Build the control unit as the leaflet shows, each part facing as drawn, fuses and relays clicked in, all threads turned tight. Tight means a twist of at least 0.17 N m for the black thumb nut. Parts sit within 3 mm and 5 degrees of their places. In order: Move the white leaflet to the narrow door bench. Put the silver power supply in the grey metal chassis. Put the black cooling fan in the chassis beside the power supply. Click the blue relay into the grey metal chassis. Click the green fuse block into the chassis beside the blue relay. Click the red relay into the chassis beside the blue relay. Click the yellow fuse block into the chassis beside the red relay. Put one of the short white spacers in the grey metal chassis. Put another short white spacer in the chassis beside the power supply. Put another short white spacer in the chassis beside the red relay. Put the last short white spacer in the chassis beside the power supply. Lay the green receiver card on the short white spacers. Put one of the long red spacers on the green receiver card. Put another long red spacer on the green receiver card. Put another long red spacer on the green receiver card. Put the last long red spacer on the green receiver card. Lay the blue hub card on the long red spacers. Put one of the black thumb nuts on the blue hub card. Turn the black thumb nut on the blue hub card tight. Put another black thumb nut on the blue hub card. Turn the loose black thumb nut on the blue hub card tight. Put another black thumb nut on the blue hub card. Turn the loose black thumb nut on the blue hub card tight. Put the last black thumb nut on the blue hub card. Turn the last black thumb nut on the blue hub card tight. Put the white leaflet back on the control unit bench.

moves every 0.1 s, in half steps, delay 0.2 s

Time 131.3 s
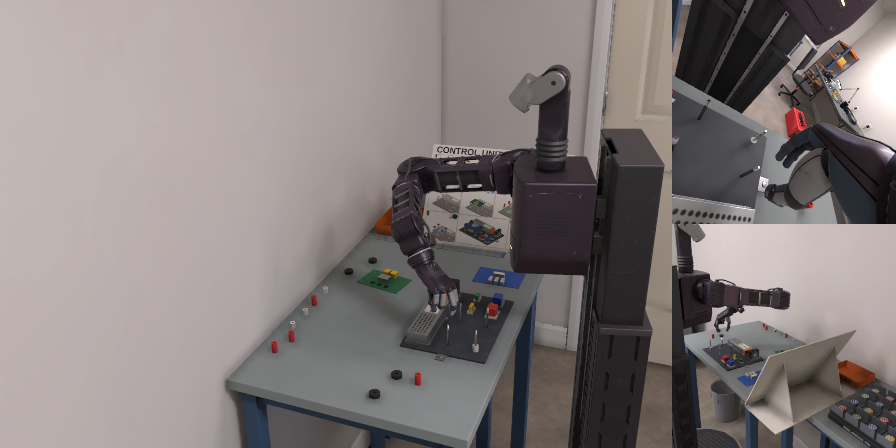C524 R545718620496600493563497423029t513519605i520560606m506560605r492533555l482532550e544666701

R382508538498584499500
R384508539498584501500
R386508539498586501500
R402506531499574502500
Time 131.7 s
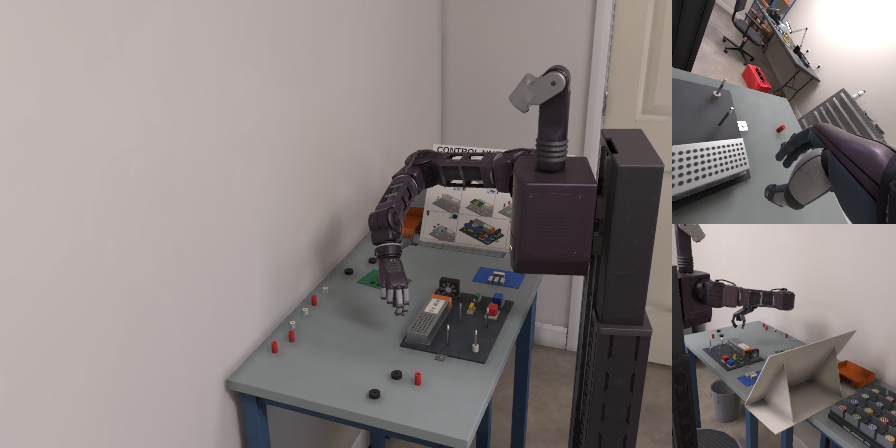C524 R521719628493600495511496401029t513519605i520560606m506560605r492533555l482532550e549665709

R432504521499552502500
R456502511499532504500
R466502509499524502500
R468500504499522502500e505542495
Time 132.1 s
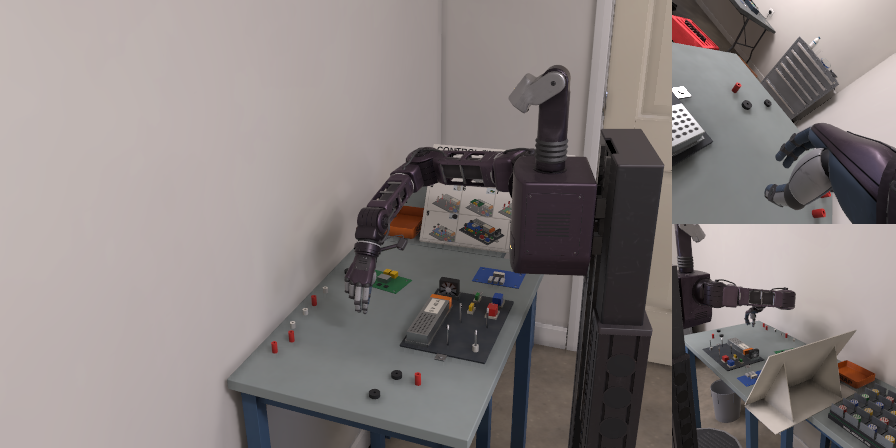C524 R504720634491600497468495405029t513519605i520560606m506560605r492533555l482532550e550664711

R467500506499524502500e520604487
R466502509499524502500e529630477
R452504518501534502500e527634454
R432502523501544502500e520630420
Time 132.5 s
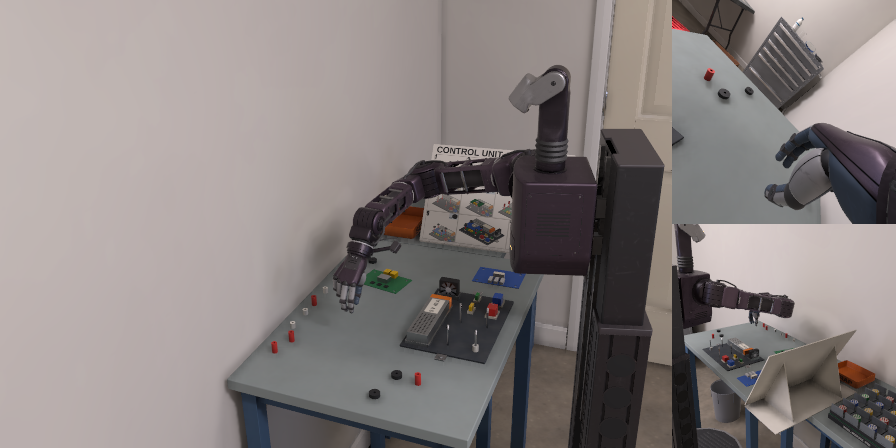C524 R497720635490600498453494412029t513519605i520560606m506560605r492533555l482532550e552672709

R418504527499554502500e510616397
R406510532499560502500e498586385
R395514536499564502500e483552381
R400522531501558502500e476524392
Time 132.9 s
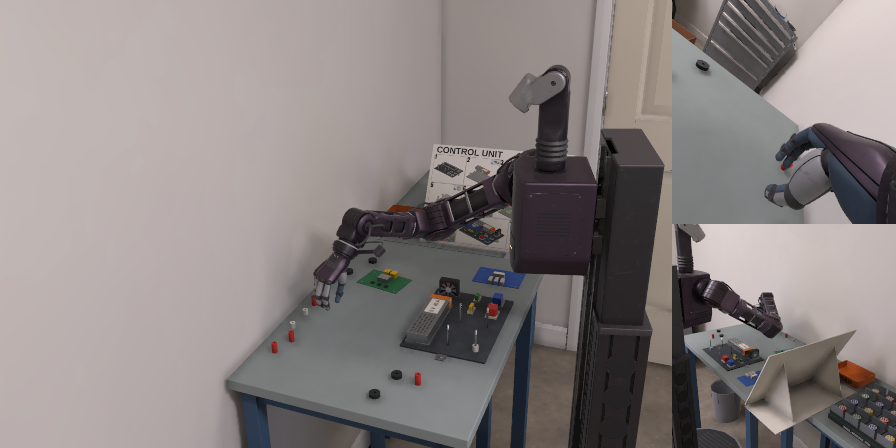C524 R483721641490599500429493430029t513519605i520560606m506560605r492533555l482532550e555697696

R417530523501546502500e477506411
R446532514503532503500e486504436
R472528505503520505500e495506457
R488518499503510505500e502508476
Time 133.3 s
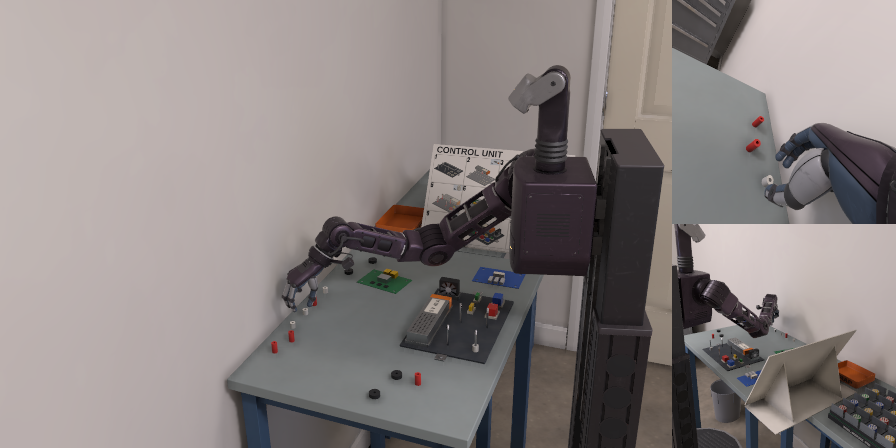C524 R465727647491600503409493460029t513519605i520560606m506560605r492533555l482532550e552704675

hold
hold
hold
hold
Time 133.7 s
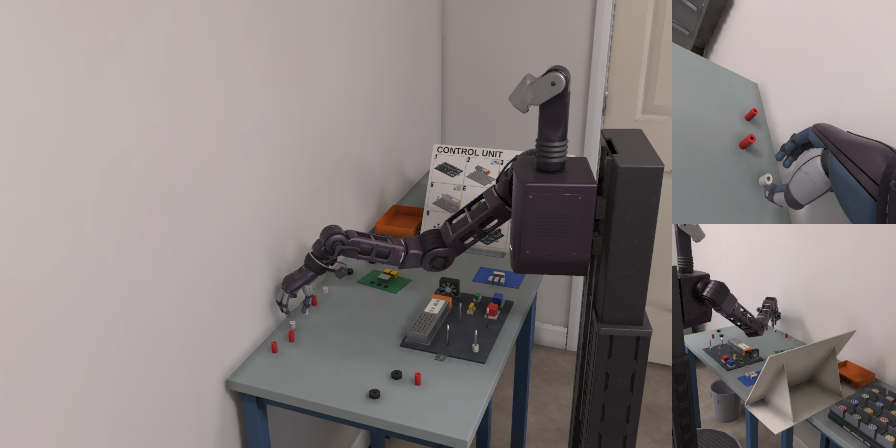C524 R463730648490599505406492466029t513519605i520560606m506560605r492533555l482532550e551705669

hold
hold
R501496496
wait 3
R496506501
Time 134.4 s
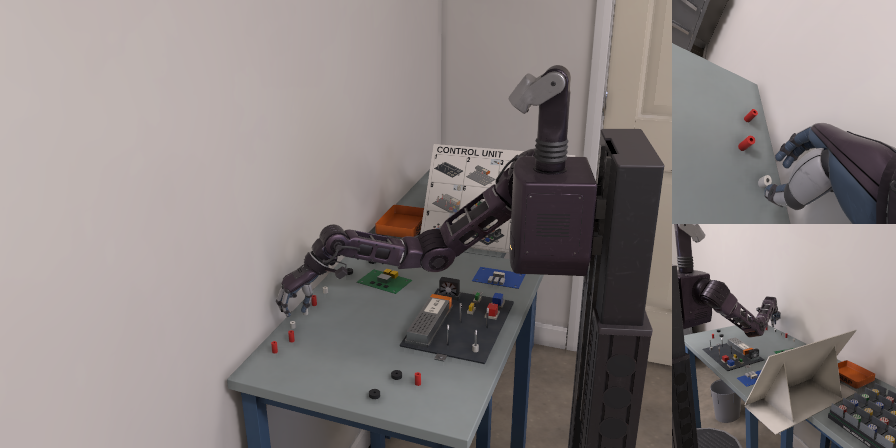C524 R463730648489599505406492466029t513519605i520560606m506560605r492533555l482532550e551705669

R490518506
R488534507
R490544506
R493540502
R498528499
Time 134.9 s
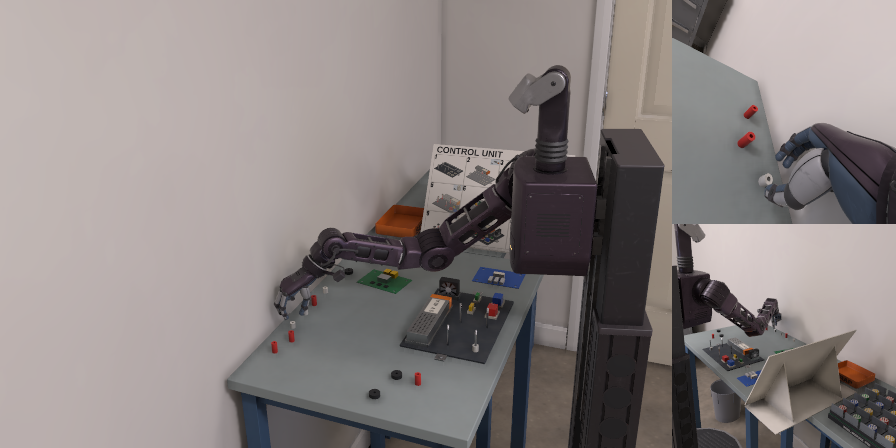C524 R461733649489599505406492466029t513519605i520560606m506560605r492533555l482532550e551704669

R501514498
hold
hold
hold
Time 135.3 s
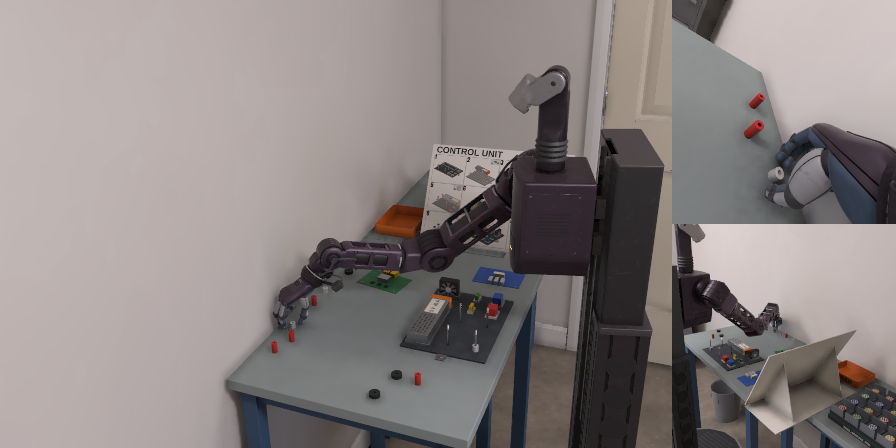C524 R460740649489599505406492466029t513519605i520560606m506560605r492533555l482532550e551704668

hold
Rt500506500i500494500m500495500
hold
Rt500507500i500494500m500495500
Rt500506500i500494500m500495500
Rt500506500i500494500m500495500
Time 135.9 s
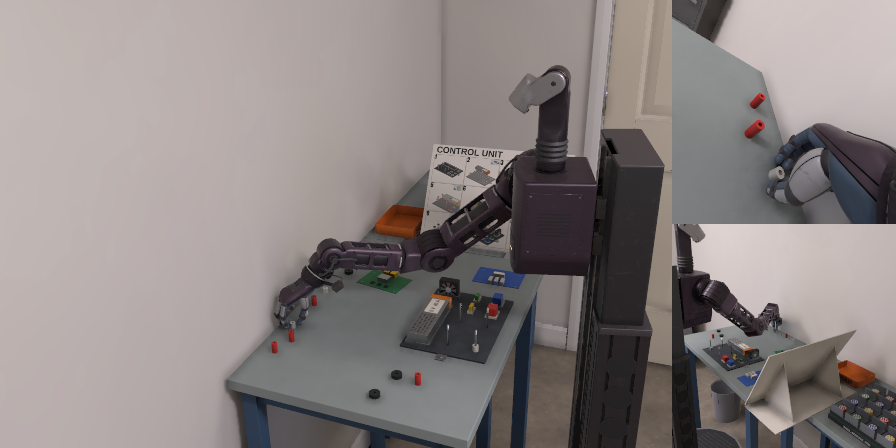C524 R460740649489599505406492466020t512523605i520555606m506555605r492533555l482532550e551704668

Rt500506500i500494500m500495500
Rt500506500i500494500m500495500
Rt500502499i500499499m500494499
Rt501507498i499497499m499498499
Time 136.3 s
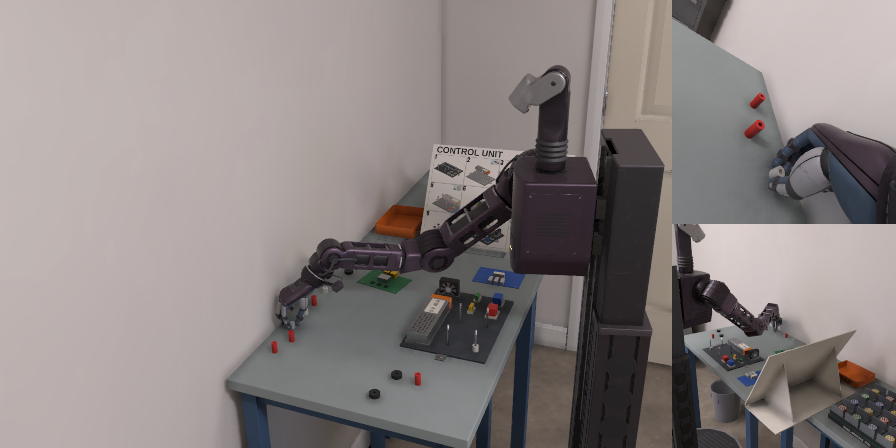C524 R460740649489599505406492466009t512528605i520549606m506550606r492533555l482532550e551705668

Rt502512496i498495498m499497498r500500498l500501498
R503488497t502513496l501500498
R505468497500496500500i499493498m500495498r500500497l501500498
R525450490500486500500t501509497m500496498l500500498e507502527
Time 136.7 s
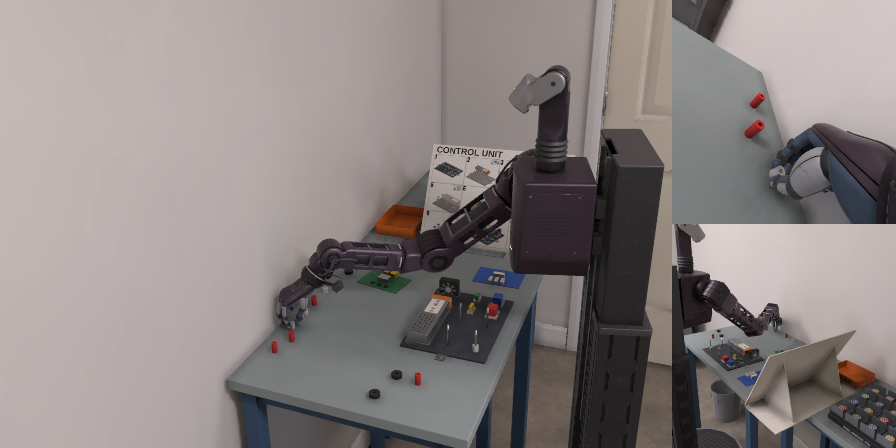C524 R460740649489599505406492466006t512530605i520548606m505549605r492534554l482533549e551705668

R562438480500472500500t501507498i499494498r500500498l500500498e523510560
R596442468500458500500t501508498r500500498l500500498e538512589
R621454460500448500500t502510497r500500498l500501498e544512591
R630466457499442498500t502511497r500500498e545508579
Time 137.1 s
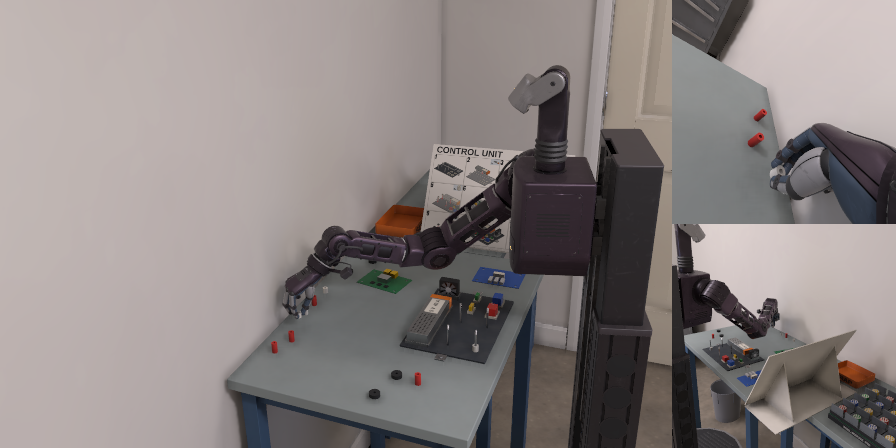C524 R467730647488599504411491455006t512530605i520548606m505549605r492533552l482533546e553705674

R632472455499436498500i499494498r500501498l500501499e539496577
R631472455501430498500l500501499e527472584
R631474455501428498500l500501499e515450589
R632474455499428498500t503511497i498494498m500496498r499501499l500501499e509448575
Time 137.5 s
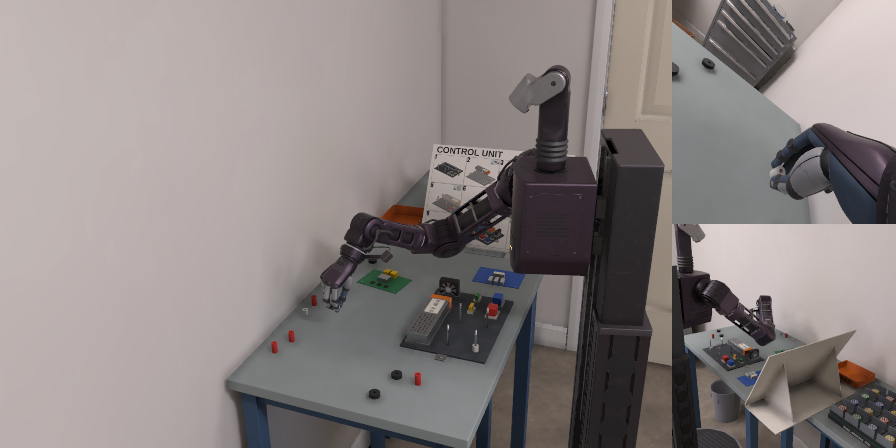C524 R492723639487599499436491424006t511530605i521548606m505549605r492534549l482534544e561707690

R632476455499430498500e503450559
R631474455499430498500e494450544
R631474455499432498500r500501499e488454530
R628478456499438498500e484460514
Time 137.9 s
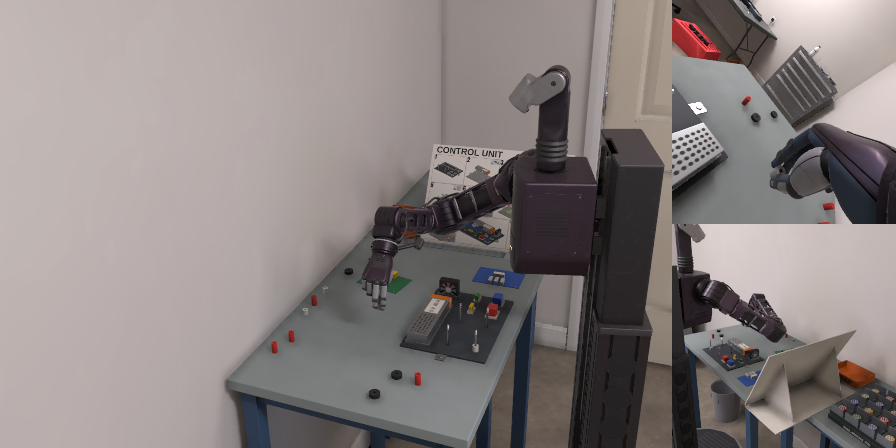C524 R517718630488599494478492403006t512530605i520548606m505549605r491535548l482535543e563698705

R626484458499444498500e485476502
R612498462501452498500
R589516469501464498500
R560530477501476498500
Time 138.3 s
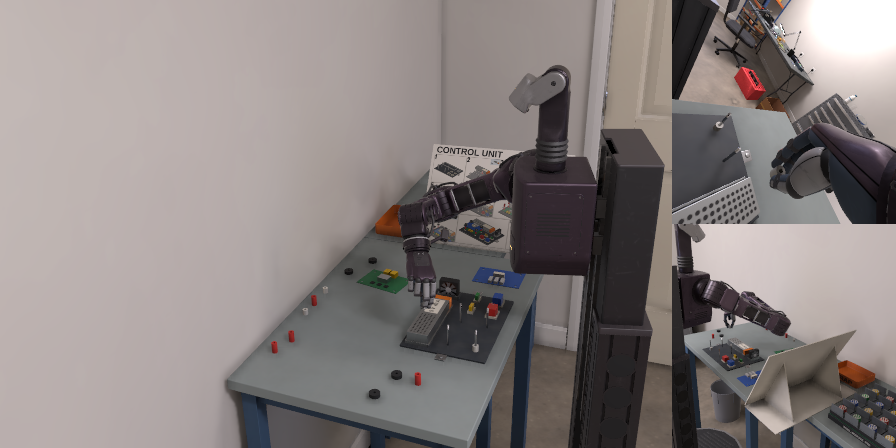C524 R542714622492599490519491402006t512530605i520548606m505549605r492536547l482535543e561690709

R528534487499486498500
R510528494
hold
R501506498
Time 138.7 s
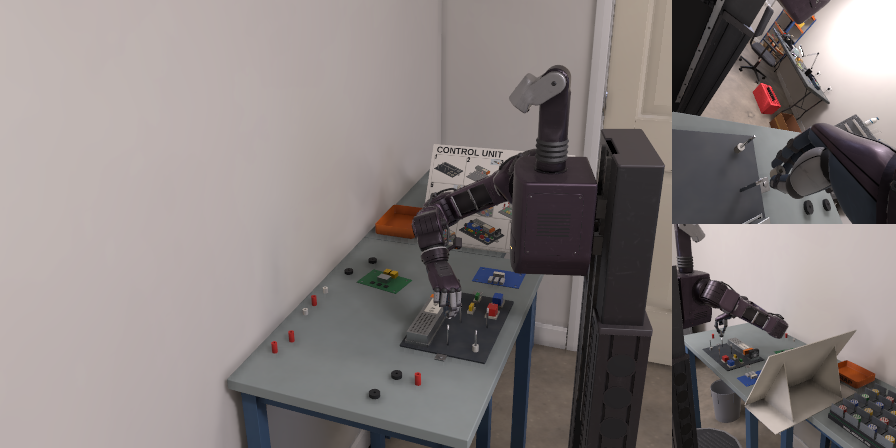C524 R553720619495599489533491406006t512530605i520548606m505549605r492536547l482535543e561694706

hold
hold
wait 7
Ri498493497m500496499r500501499
hold
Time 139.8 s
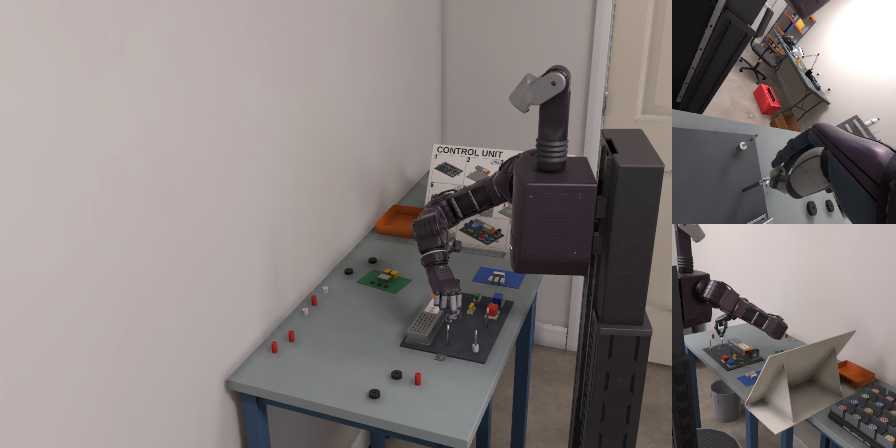C524 R553721619495599489533491406006t512530605i520548606m505549605r492536547l482535543e562695706

hold
R498504499502500499500t503508498i499494498m500497499
R498506499503500497500r500499501
R498510499506498493500r500499502l500499501e492494500
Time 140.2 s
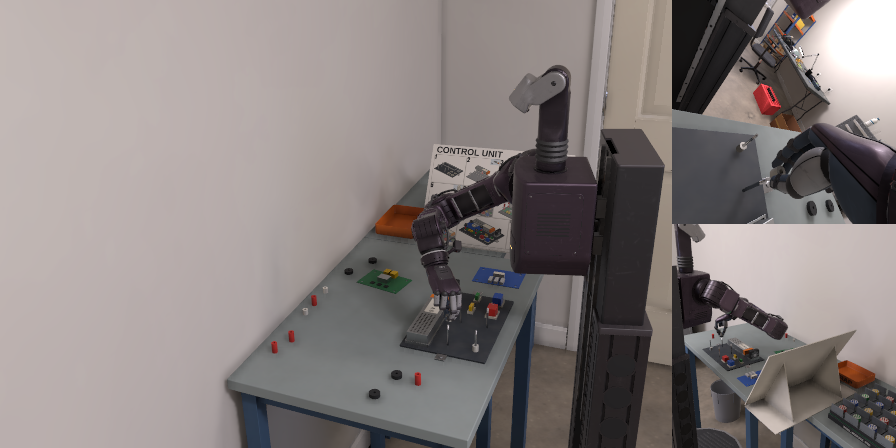C524 R553721619495599489533491406006t512530605i520548606m506549606r492536547l482535543e562695706

R500512500507498489500e486486498
R498512501506500491500e487486501
R498512499504500495500e491488502
R498512499
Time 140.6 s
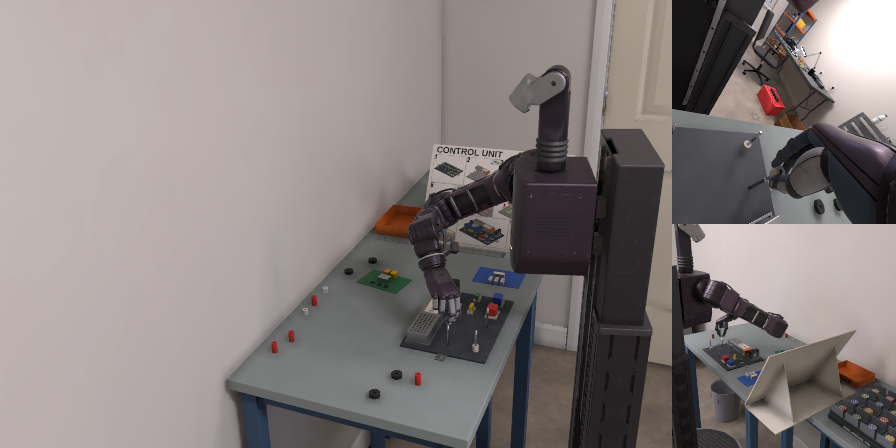C524 R553723619500600492534493406006t512530605i521548606m506549606r492535549l482534544e560694706

R501508498501500498500
hold
hold
R501500498
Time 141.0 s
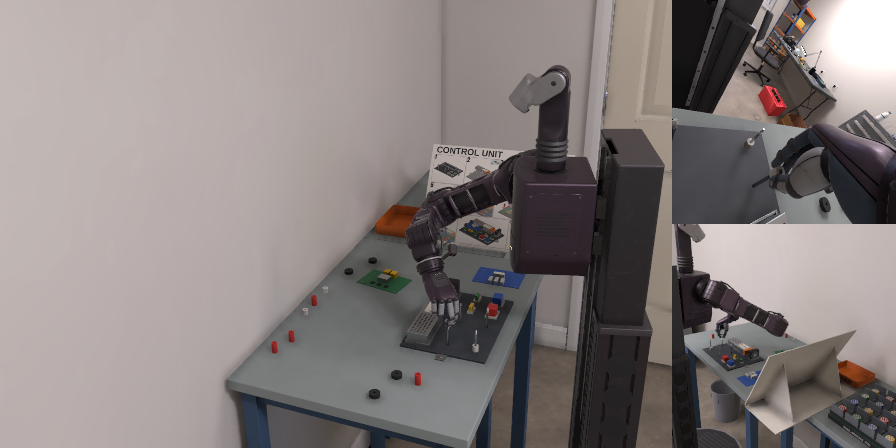C524 R552725619502600493533493406006t512530605i521548606m506549606r492535549l482534544e560693706

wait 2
R501504498
R501506498
R501510498
R501514498
R501514498
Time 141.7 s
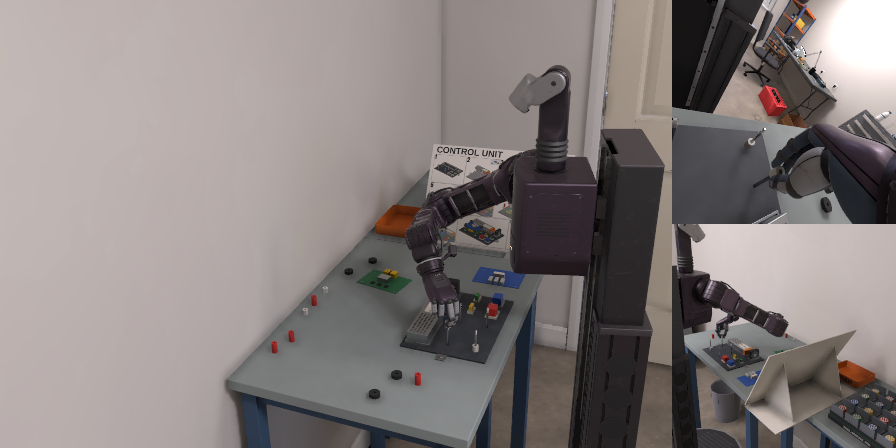C524 R552726619503600493533493406006t512530605i521548606m506549606r492535549l482534544e560693706

R501510498
hold
hold
hold
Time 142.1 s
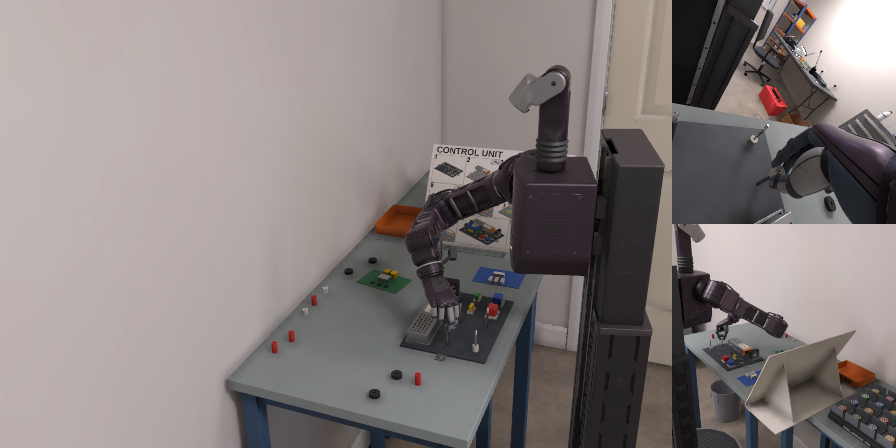C524 R552728619502600493533493406006t512530605i521548606m506549606r492535549l482534544e561694706

R501506498
R501512498
R501522498
R501530498
R501536498
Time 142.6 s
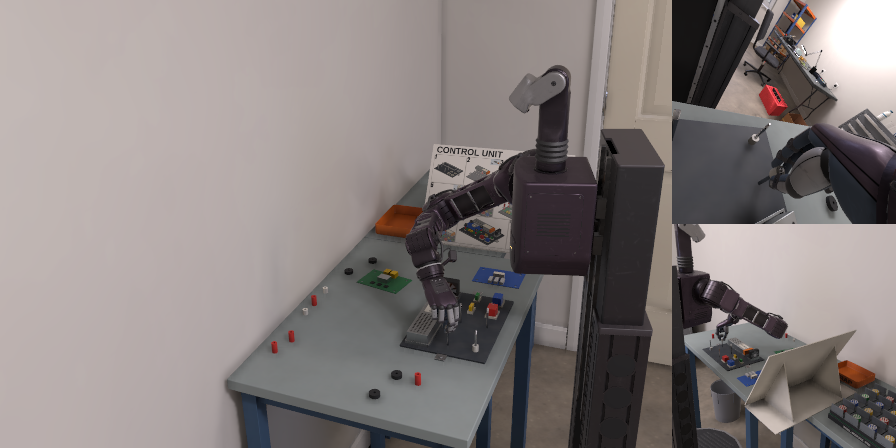C524 R552730619503600494533493406006t512530605i521548606m506549606r492535549l482534544e561695705

R501536498
R501528498
R499520498
hold
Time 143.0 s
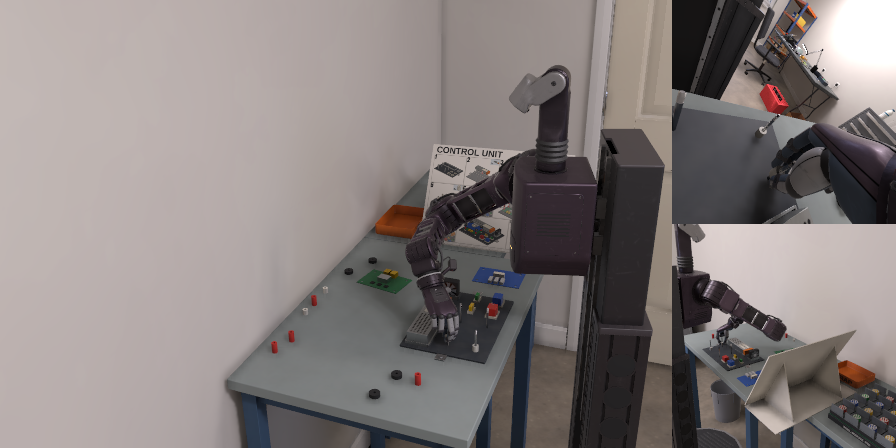C524 R552736619503600493533493406006t513530605i521548606m506549606r492535549l482534544e563698705

hold
R501502498
hold
Rt501509497
Rt501505498i499497499m500499499
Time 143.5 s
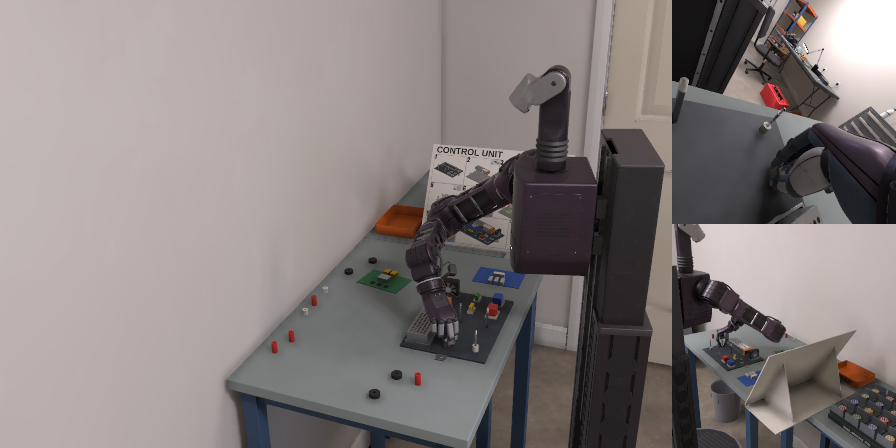C524 R552738619502600493533493406006t513530605i521548606m506549605r492535549l482534544e564699705

Rt501500500i500499500m500499500
Rt500498500i500502500m500502500
R501500498t500496500i500504500m500504500
Rt500489500i501510500m500511500r500500501l500500501
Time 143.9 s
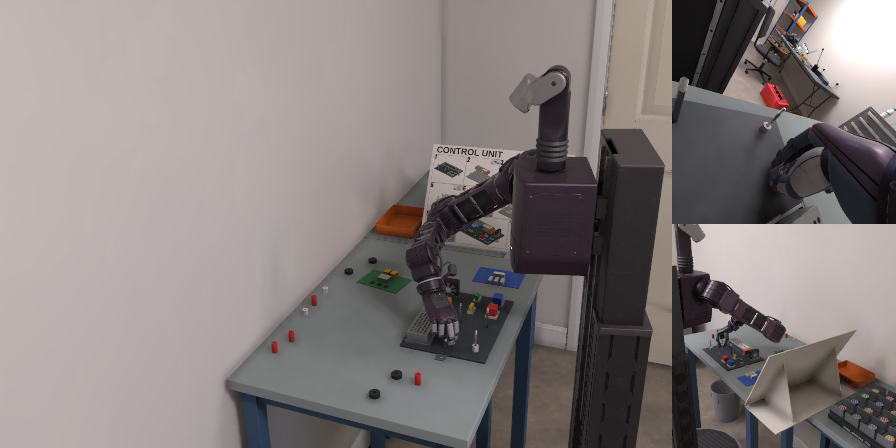C524 R552739619502600493533493406007t512529605i521549606m506549606r492535549l482534544e564699705

Rt500487499i499512499m500512500l500500502
Rt501488499i499508499m500507500r500497503l500500503
Rt501491499i499502500m500501500r500498503
Rt500498500r500499503
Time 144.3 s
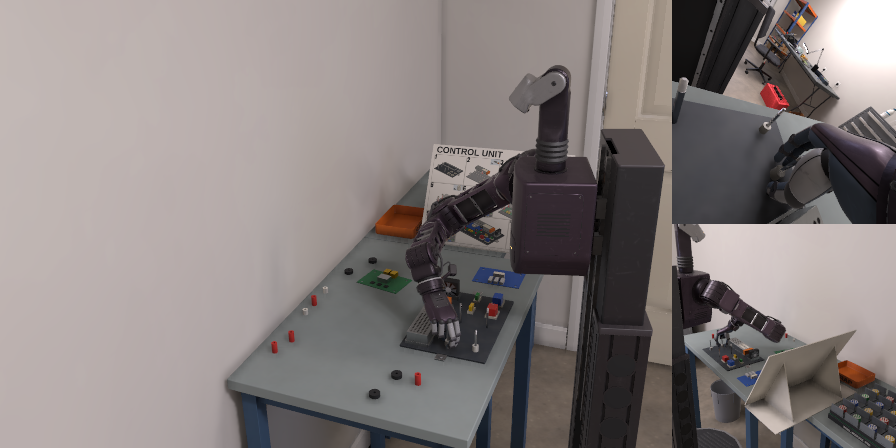C524 R552739619502600494533493406028t512519604i521559605m506560605r492535550l481534545e564699705

Rt500503501i500499500r500500502l500500501
Rt500505501r500500502l500500501
Rt500505500r500500503l501499502
R501490498t499504500l501499502
